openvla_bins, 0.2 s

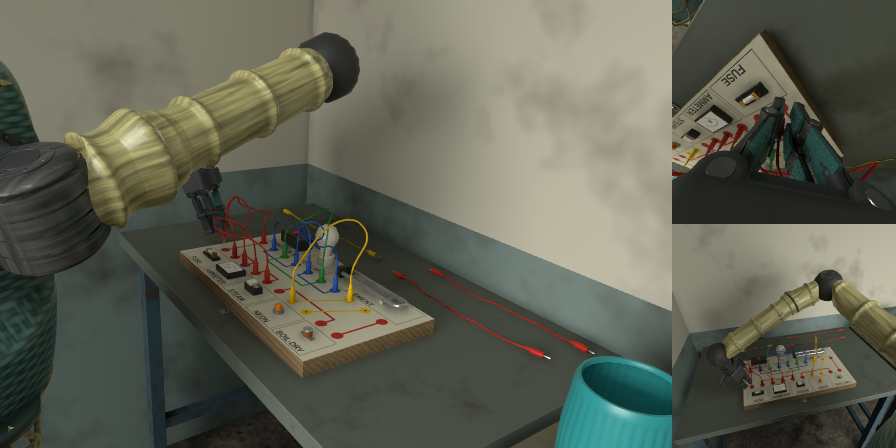R -287 2 1404, 28 93 22, 28 -30 91, 10. Base. Camera 566, 5 -94 -33

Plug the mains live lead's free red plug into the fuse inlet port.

129 130 128 128 128 128 0 128 128 128
